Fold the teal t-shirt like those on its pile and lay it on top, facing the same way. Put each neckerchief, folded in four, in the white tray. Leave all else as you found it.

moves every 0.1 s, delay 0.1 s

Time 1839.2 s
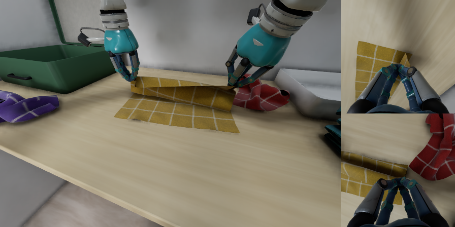C536 R542528327491590543565538435000t500495622i505500623m500507626r494500627e611453283 L470532345503599510421496561000t500505625i504500624m500495622r492500624e418446298 E502536

R506493527502499501500 L503495519502500500500
R506496527502500500500 L503497519502500500500
R506501529e493503505 L503501520
R506506529e492506506 L503505520
R504509520e494508505 L502507513
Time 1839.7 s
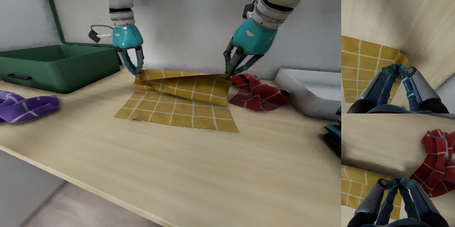C536 R545526342490588546565540436000t500495622i505500623m500507626r494500627e610453284 L472531356504599513421495561000t500505625i504500624m500495622r492500624e423451300 E502536

R502511506e497507503 L501508504
R498511490 L498507493
R496513477 L496508483
R496511473500500500500 L496506480
R495509472499500500500 L496504479499500500500
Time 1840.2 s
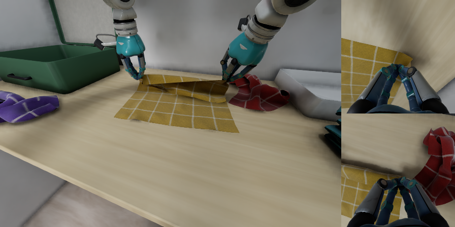C536 R545533342490588546565540436000t500495622i505500623m500507626r494500627e609457285 L472536356504599513421495561000t500505625i504500624m500495622r492500624e424454301 E502536

R495507472498500499500 L495503478498499501500
R495505473497500499500 L495503477498499501500
R495504473 L495502476498500501500
R495505472498500500500e500500500 L495502476497500501500
R495505472498500500500 L495502477
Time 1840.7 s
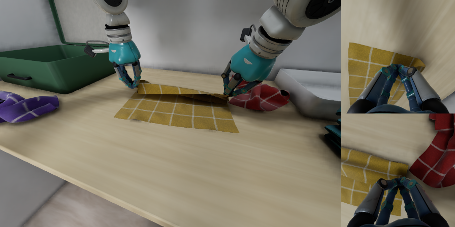C536 R542538327491590543566538435000t500495622i505500623m500507626r494500627e610459284 L470539344503599510421496561000t500505625i504500624m500495622r492500624e418450299 E502536

R495505472 L495502477
R495506472 L495502477
R495506473 L496502479e495491496
R496508478 L497505485e498496498
R497511484 L497509490e500501500
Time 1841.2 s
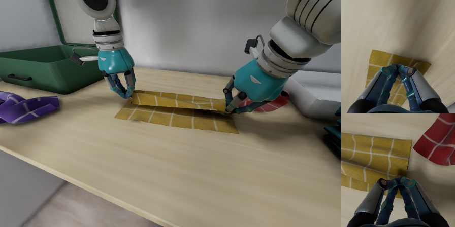C536 R539541313490590542565537434000t500495622i505500623m500507626r494500627e610463285 L468541332503600509421497561000t500505625i504500624m500495622r492500624e415446298 E502536

R498512489 L498510495
R499510493499499499500 L499510497
R501506496 L499506498
R501502498
hold
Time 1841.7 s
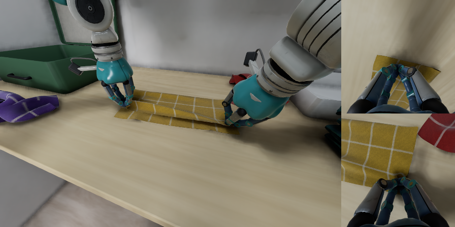C536 R538547308491591541566537434000t500495622i505500623m500507626r494500627e609467286 L467546329503600508421497561000t500505625i504500624m500495622r492500624e415447298 E502536

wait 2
Rt500523481i466500467m500460461r543500460 L499498500t500471477i464500465m500531471r536500467
Rt500510491i481500483m500475479r527500479 Lt500486488i479500481m500517485r522500482
Rt500491499i505500497m500502494r500500493 Lt500506497i505500496m500494498r498500496
Rt500481501i518500500m500516497r482500496 Lt500516499i518500499m500482501r485500499
Ri520500501m500517497r479500497 Lt500517499i518500500m500482503r484500500
R501498500t500489502i519500502m500517499r481500497 Lt500516500r484500501
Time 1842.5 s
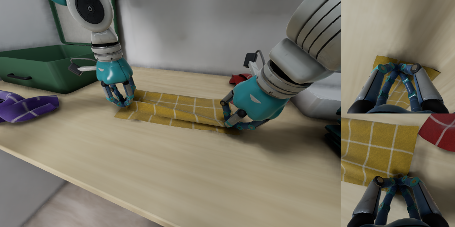C536 R538547307491591541566536434011t500488621i509500621m500512623r490500624e609467286 L467546329503600508421497561008t500512623i510500622m500490620r487500622e415447298 E502536

Rt500496501i508500502m500508501r492500500 Lt500506500r493500501
Ri502500501m500502501r499500501 Lr499500500
Ri499500500r502500501 Lt500498500r502500500
R500498499i498500500m500498501 Lt500499500
R500497499 L500497499
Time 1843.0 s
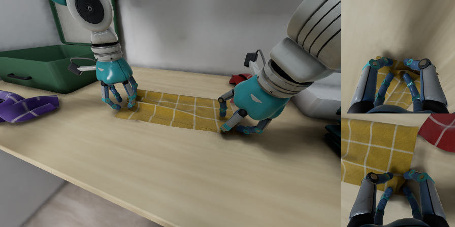C536 R538547308491591541566536434035t500476623i525500623m500525623r475500623e609467286 L467546329503600508421497561034t500525623i524500623m500477623r475500623e415447298 E502536

Rr501500500
R499497499 L500497499
hold
R500497499 L500497500
hold
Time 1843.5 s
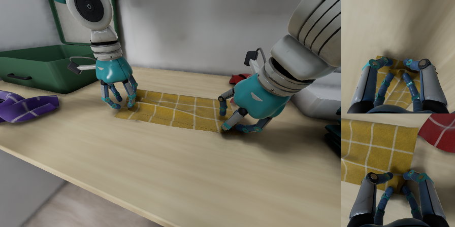C536 R538546307491591541566536434034t500476623i524500623m500523624r476500623e609467286 L467546329503600508421497561034t500524623i524500623m500477623r476500623e415447298 E502536

hold
hold
R500494498t500496500i504500500m500504500r496500500e500495500 L499495499t500504500i504500500m500496500r496500500
R501488496e500491499 L498490499
R501482496e503487498 L497485499
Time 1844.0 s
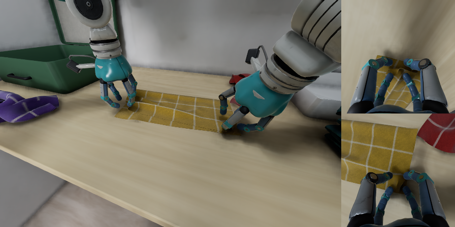C536 R538544307491591541566536434037t500474623i525500623m500525624r475500623e609466286 L467544329503600508421497561037t500526623i526500623m500475623r475500623e415446298 E502536

R501479497498500500500e502484498 L498483499t500501500m500498500
R501477501494500498500e500478498 L499480500499502500500e498495498
R501475505490500497500 L500476501498505501500e496491496
R502476509487501497500 L500477500497505501500e498491496
R504475513487501498500 L502476501498505501500
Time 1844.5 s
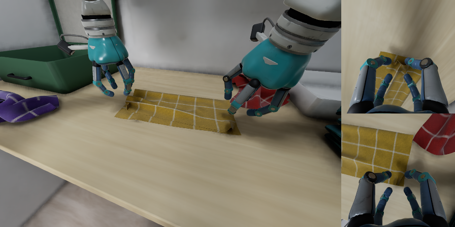C536 R539533308494595531567527431042t500472623i528500623m500527624r472500623e609455284 L466534330502600506424498564042t500528623i528500623m500472623r472500623e412441296 E502536

R505476517487500498500 L504477501498506501500
R505478520487499497500 L505477501497506501500
R505480522488500497500 L505479501497505501500
R505484522490500498500 L506481501498504501500
R505487520492500498500 L505485501498503501500
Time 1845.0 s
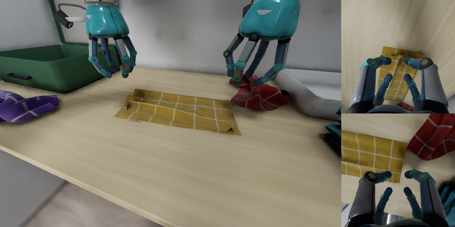C536 R542522318498600507567506426042t500472623i528500623m500527624r472500623e607448284 L468522330501600501430499572042t500528623i528500623m500472623r472500623e413437294 E502536

R503491514494500499500 L504489500499502500500
R501495507 L502494500
L501496499500501500500
R501499499500500499500
L500499499
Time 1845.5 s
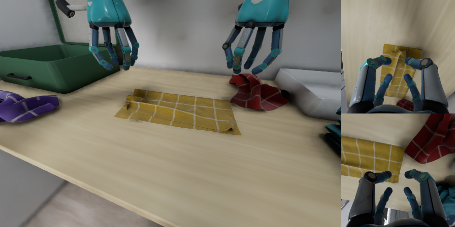C536 R543519323499600500568500426042t500472623i528500623m500527624r472500623e604448286 L470519331500600500433500574042t500528623i528500623m500472623r472500623e414436294 E502536

hold
hold
hold
L503501503501501500500t500509500i509500500m500491500r491500500
L507504508503502500500t500514500i514500500m500486500r486500500
L510508512505503500500
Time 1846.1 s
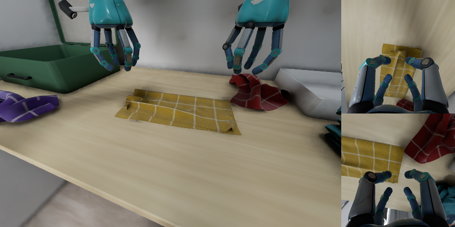C536 R543519323500600500568500426042t500472623i528500623m500527624r472500623e604448286 L471520332500600501434499575050t500533623i532500623m500469623r468500623e414436295 E502536

L512511515506504500500
L513514516506505499500
L512517516507506499500
L510519514508506499500
L508521511507506499500
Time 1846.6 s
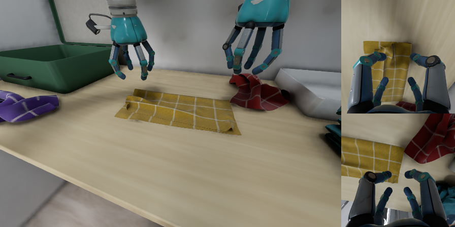C536 R543519323500600500568500426042t500472623i528500623m500527624r472500623e603448286 L477528341502599512441491580069t500542623i541500623m500459623r459500623e421442298 E502536

L506521509506505499500
L504522506505504499500
L502522505
L500521503
L500516501
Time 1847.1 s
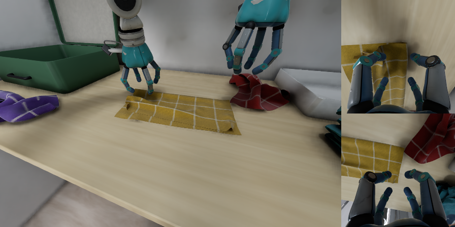C536 R543519323500600500568500426042t500472623i528500623m500527624r472500623e603448286 L480541345505598520446486583069t500542623i541500623m500459623r459500623e425450300 E502536

L500511500
L500505500
hold
hold
hold
L499498496
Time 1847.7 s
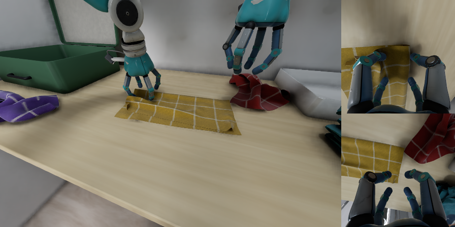C536 R543519323500600500568500426042t500472623i528500623m500527624r472500623e603448286 L480545346505598520446486583069t500542623i541500623m500459623r459500623e426454301 E502536

L498498494
L498498491
L498499489
L497499486
L497498485
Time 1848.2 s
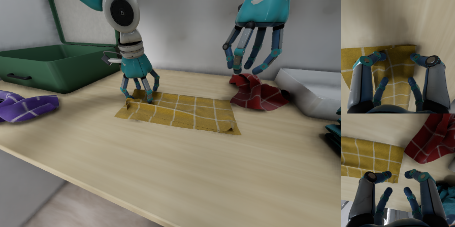C536 R543519323500600500568500426042t500472623i528500623m500527624r472500623e603448286 L479546342505598520446486583069t500542623i541500623m500459623r459500623e425452301 E502536

L497498485
L496499485
L496499485e499491498
L497498485
L497498484
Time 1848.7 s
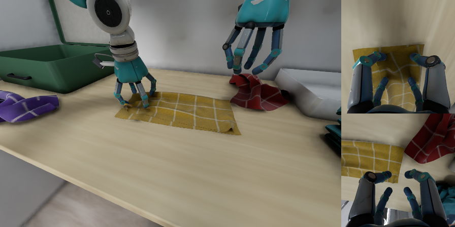C536 R543519323500600500568500426042t500472623i528500623m500527624r472500623e604448286 L477546334505598520446486583069t500542623i541500623m500459623r459500623e423448300 E502536

L497498484
L496497485
L496496485
L496494486499500501500
L496491487498500501500t500496500i496500500m500504500r504500500
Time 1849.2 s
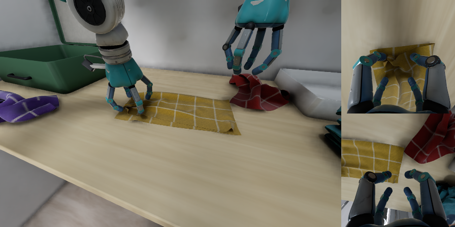C536 R543519323500600500568500426042t500472623i528500623m500527624r472500623e603449286 L475545326505598520446486583069t500542623i542500623m500459623r459500623e421444298 E502536

L497488491497500501500t500490500i495500500m500505500r505500500
L498487495496500501500t500495500i495500500m500505500
L499487498495500501500t500495500i495500500m500505500r505500500
L500486500495500501500t500497500i495500500m500505500r505500500
L500485501496500501500i495500500m500505500r505500500
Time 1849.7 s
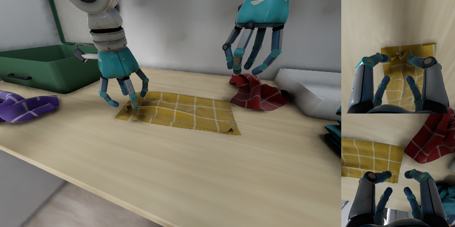C536 R543519323500600500568500426042t500472623i528500623m500527624r472500623e603448286 L473539323503599513446490584056t500534623i536500623m500464623r464500623e418441297 E502536

L499485501496500501500t500497499i495500499m500505499r505500499
L499484502495500500500t500491498i487500497m500513497r513500497
L499484503495500501500t500498500i497500500m500503500r503500500
L499484504495500501500t500502501i503500501m500497501r498500501
L499485504496500501500r494500502
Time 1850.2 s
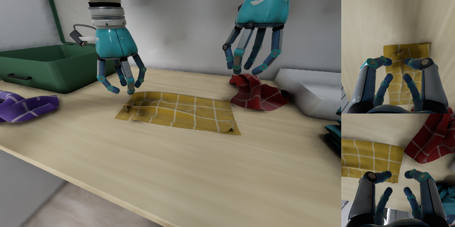C536 R543519323500600500568500426042t500472623i528500623m500527624r472500623e604448286 L473531324501600504446497584041t500528622i527500622m500473622r473500622e416439296 E502536

L499488503497500501500i504500501r496500501
L500491503
L501495501499500500500
hold
hold
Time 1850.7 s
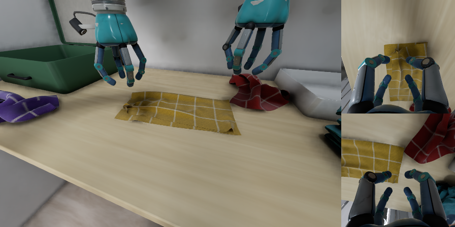C536 R543519323500600500568500426042t500472623i528500623m500527624r472500623e603448286 L473527326500600500446500584049t500531623i532500623m500468623r469500623e416438296 E502536

hold
L499501498t500492500i491500500m500508500r509500500
L498504496500499500500t500497499i495500499m500505499r505500499
L497508493500498500500t500487495i481500493m500519493r519500493
L497512492501498500500t500495500i495500500m500505500r505500500
L498514492501497500500t500499502
